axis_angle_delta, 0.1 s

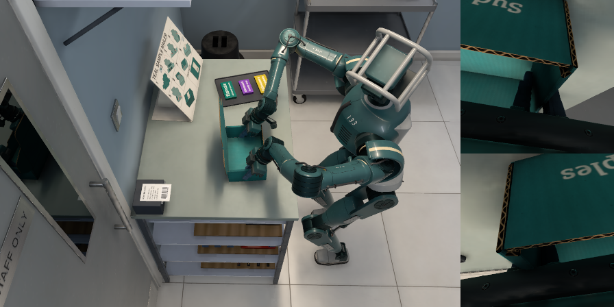R 514 -104 24, 49 0 -87, -8 100 -4, 11. L 497 124 42, 50 8 -86, -7 100 5, 16. Base. Camera 518 1005 1438, 3 -58 -82, -100 -3 -1

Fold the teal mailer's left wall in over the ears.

right position: 0.1 0.0 -0.8; rotation: -0.77 -0.64 -0.04 1.4; gripper: 0.9
left position: 0.2 0.0 -0.8; rotation: 0.94 0.32 0.14 1.1; gripper: 1.2
base: 0.0 0.0 0.0
